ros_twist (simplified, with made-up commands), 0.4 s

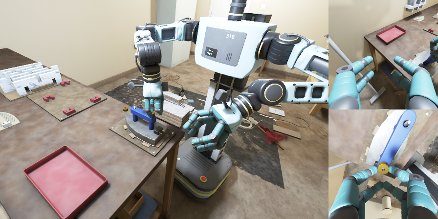R 515 -4 129, -7 10 -99, -79 -61 0, 21, tips 18 -18 130, 19 19 131, -19 6 126, -19 -7 126. L 560 206 179, 72 -40 -57, -49 -87 0, 44, tips 19 30 131, 19 -30 131, -19 -30 131, -19 30 131. Base. Camera 862 370 491, -60 -57 -57, -71 70 5

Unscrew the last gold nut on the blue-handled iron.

right_twist: {linear: {x: 0.028, y: 0.009, z: 0.000}, angular: {x: 0.00, y: 0.00, z: -1.65}}
right_gripper: {position: 0.030}
right_thumb: {thumb_x: 0.000, thumb_y: -0.009, thumb_z: 0.000}
right_index: {index_x: 0.000, index_y: 0.015, index_z: -0.001}
right_middle: {middle_x: 0.000, middle_y: 0.010, middle_z: 0.001}
right_ring: {ring_x: 0.000, ring_y: -0.014, ring_z: 0.001}
left_twist: {linear: {x: 0.000, y: 0.000, z: 0.000}, angular: {x: 0.00, y: 0.00, z: 0.00}}
left_gripper: {position: 0.044}
left_thumb: {thumb_x: 0.000, thumb_y: 0.000, thumb_z: 0.000}
left_index: {index_x: 0.000, index_y: 0.000, index_z: 0.000}
left_middle: {middle_x: 0.000, middle_y: 0.000, middle_z: 0.000}
left_ring: {ring_x: 0.000, ring_y: 0.000, ring_z: 0.000}
cmd_vel: {linear: {x: 0.000, y: 0.000}, angular: {z: 0.000}}
